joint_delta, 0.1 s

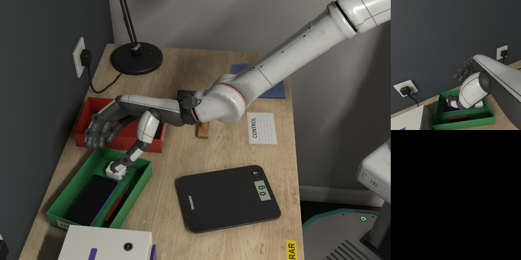R joints 34 24 107 21 -24 51, 720 -421 1049, 80 -2 -60, 13 -97 19, 60, tips 22 26 176, 30 107 178, 6 108 178, -18 109 173, -39 111 155. Torso joints 514. Camera 1022 241 1797, -46 -55 -69, -77 64 1

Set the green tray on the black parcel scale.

R466532512600361404501t500500500r500500500l500500500
